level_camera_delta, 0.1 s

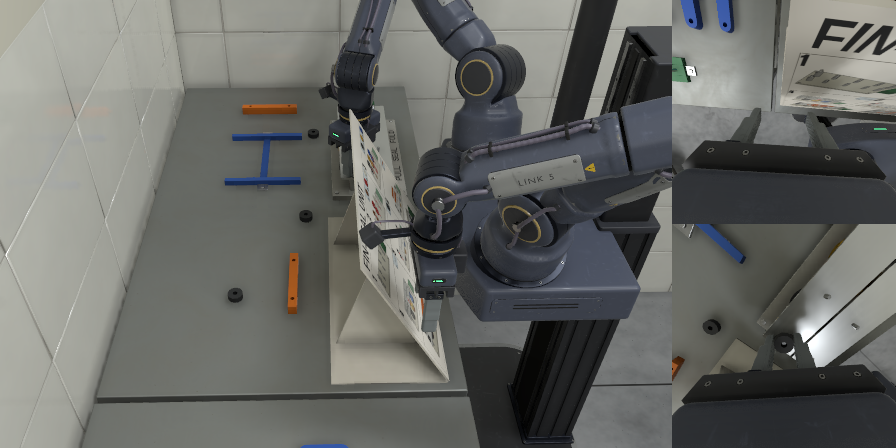R 41 826 1149, -1 100 0, 68 0 74, 27. L 134 716 653, 0 100 0, -3 0 100, 65. Base. Camera 1759, 0 65 76, 100 0 0

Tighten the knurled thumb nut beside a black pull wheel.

R500500500500500500510 L500500500 B500500500
